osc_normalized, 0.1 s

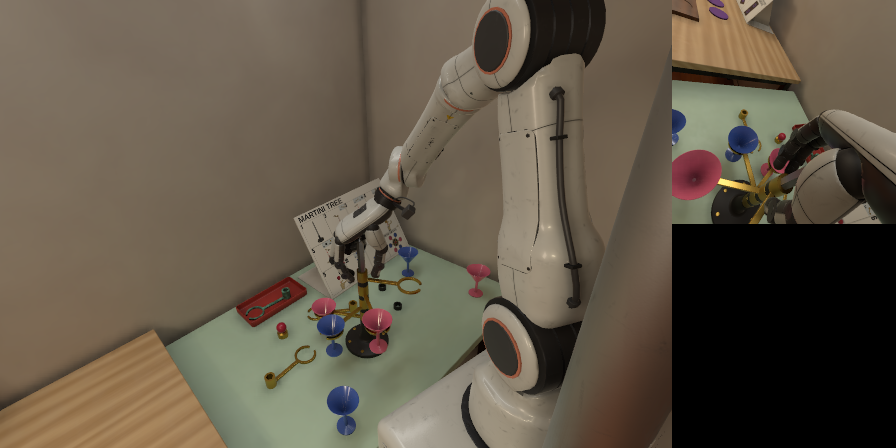R 514 -18 247, -5 -5 -100, 57 82 -7, 41, tips 21 36 176, 33 97 178, 9 98 178, -14 59 87, -31 56 80. Base. Camera -106 367 790, 78 -41 -48, -51 -86 -9

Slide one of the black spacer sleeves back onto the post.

[0.000, 0.000, 0.081, 0.000, 0.000, 0.000, 0.40, 0.000, 0.000, 0.000, 0.000, 0.000, 0.000, 0.000, 0.000, 0.000, 0.000, 0.000, 0.000, 0.000, 0.000, 0.000, 0.000, 0.000, 0.000]
